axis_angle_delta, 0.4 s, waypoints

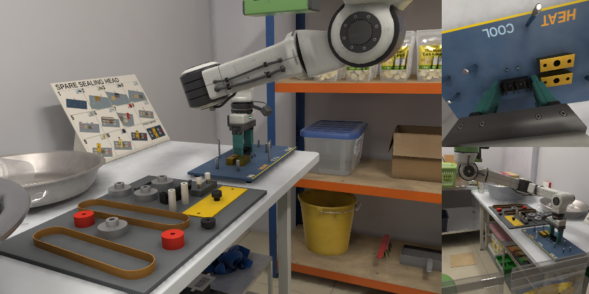R 747 -372 35, 0 0 -100, -1 100 0, 64. Base. Camera 206 779 348, 46 -86 -23, -88 -47 -4

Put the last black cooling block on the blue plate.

position: 0.0 3.3 3.5; rotation: 0.27 -0.92 0.27 0.1
base: 0.0 0.0 0.0
